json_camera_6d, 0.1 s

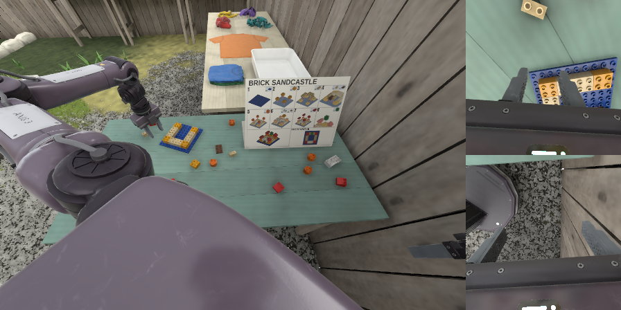R 439 194 321, 0 56 83, 100 -8 6, 110. L -361 -109 729, 1 57 82, 57 -68 46, 45. Base. Head 39 55. Camera 598, 0 -57 -82
{"right": {"position": [0.439, 0.194, 0.321], "rotation": [-0.097, -0.821, 0.562, 0.995, -0.079, 0.056], "gripper": 0.110}, "left": {"position": [-0.361, -0.109, 0.729], "rotation": [-0.821, -0.468, 0.328, 0.572, -0.677, 0.463], "gripper": 0.045}, "base": [0.000, 0.000, 0.000], "head": [0.684, 0.967]}

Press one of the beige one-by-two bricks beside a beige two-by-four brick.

{"right": {"position": [0.439, 0.194, 0.321], "rotation": [-0.097, -0.821, 0.563, 0.995, -0.078, 0.057], "gripper": 0.110}, "left": {"position": [-0.416, -0.121, 0.745], "rotation": [-0.702, -0.585, 0.406, 0.712, -0.581, 0.395], "gripper": 0.045}, "base": [0.000, 0.000, 0.000], "head": [0.682, 0.967]}
